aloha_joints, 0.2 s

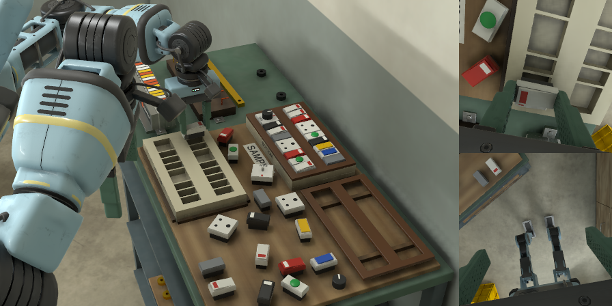R joints 144 18 -71 89 -64 115 -99, 428 -62 359, 0 0 -100, 0 -100 0, 110. L joints 117 78 -86 103 -89 92 -41, 458 465 83, 0 -1 -100, -91 -41 0, 44. Torso joints 387. Base. Camera 628 -751 934, -6 79 -60, 100 6 -2
[2.036, 1.358, -1.497, 1.799, -1.560, 1.611, -0.709, 0.40, 2.508, 0.315, -1.244, 1.555, -1.117, 2.002, -1.727, 1.00, 0.387, 0.000, 0.000, 0.000]

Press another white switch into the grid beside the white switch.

[2.015, 1.358, -1.504, 1.803, -1.571, 1.583, -0.705, 0.31, 2.508, 0.315, -1.244, 1.555, -1.117, 2.002, -1.727, 1.00, 0.387, 0.000, 0.000, 0.000]
